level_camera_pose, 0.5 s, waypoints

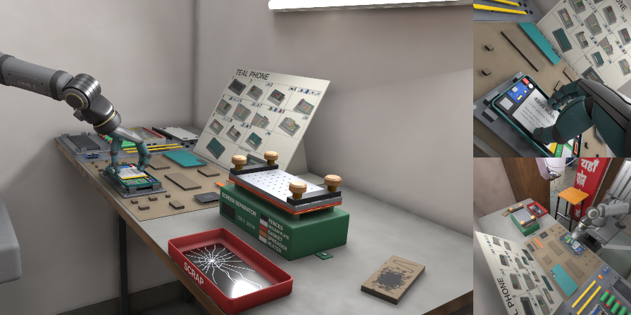R -249 316 1018, 0 100 -1, 84 0 54, 43, tips 13 12 104, 18 67 105, 4 67 105. Base. Camera 353, 1 26 96, 100 -4 0
R438579505500600499584500554043t500500500i500500500m500500500 B500500500

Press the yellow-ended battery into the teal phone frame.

R438582505500600500584500554043
